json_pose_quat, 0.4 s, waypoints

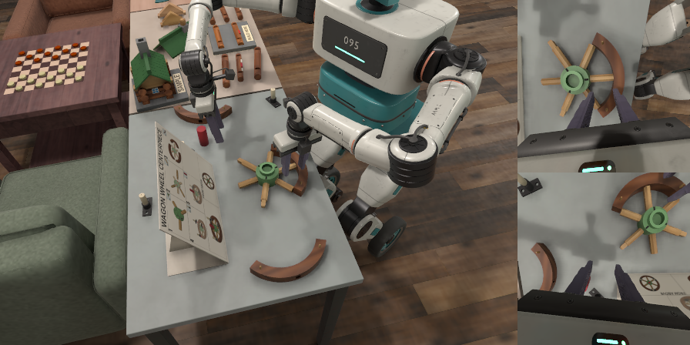R 435 -239 97, -11 8 -99, 60 80 0, 54. L 341 4 59, -2 -11 -99, -98 21 0, 45. Base. Camera 852 521 910, -38 -52 -77, -77 64 -5
{"right": {"position": [0.435, -0.239, 0.097], "rotation": [0.065, -0.314, -0.947, -0.022], "gripper": 0.054}, "left": {"position": [0.341, 0.004, 0.059], "rotation": [0.044, 0.626, -0.778, 0.038], "gripper": 0.045}, "base": [0.000, 0.000, 0.000]}

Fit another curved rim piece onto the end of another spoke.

{"right": {"position": [0.427, -0.398, 0.089], "rotation": [0.013, -0.463, -0.886, -0.006]}, "left": {"position": [0.371, -0.002, 0.066], "rotation": [0.070, 0.742, -0.662, 0.079]}}
